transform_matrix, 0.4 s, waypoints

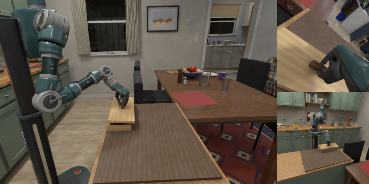R 337 -267 99, -4 1 -100, 72 -70 -4, 5, tips 15 32 124, 17 58 126, 7 45 63, -10 43 56, -22 42 51. Base. Camera -205 -971 492, 65 68 -34, 72 -70 -2
matrix: 0.696 0.717 -0.040 0.337 0.717 -0.697 0.012 -0.267 -0.020 -0.037 -0.999 0.099; gripper: 0.005; thumb: 0.015 0.032 0.124; index: 0.017 0.058 0.126; middle: 0.007 0.045 0.063; ring: -0.010 0.043 0.056; little: -0.022 0.042 0.051
base: 0.000 0.000 0.000

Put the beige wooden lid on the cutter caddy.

matrix: 0.696 0.717 -0.042 0.333 0.718 -0.696 0.013 -0.262 -0.020 -0.039 -0.999 0.096; gripper: 0.000; thumb: 0.020 0.059 0.113; index: 0.022 0.031 0.113; middle: 0.007 0.044 0.064; ring: -0.010 0.042 0.056
